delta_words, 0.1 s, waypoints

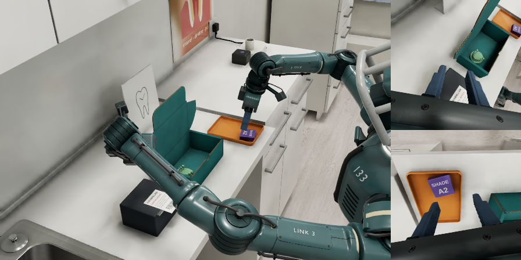R 135 780 1232, -20 98 6, -26 1 -97, 60. L -170 667 917, 3 73 68, 100 0 -4, 36. Base. Camera 867, -2 55 84, 100 4 0

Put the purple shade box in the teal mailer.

R right 15 down 10 away 16 cw 1 L left 1 B500500500
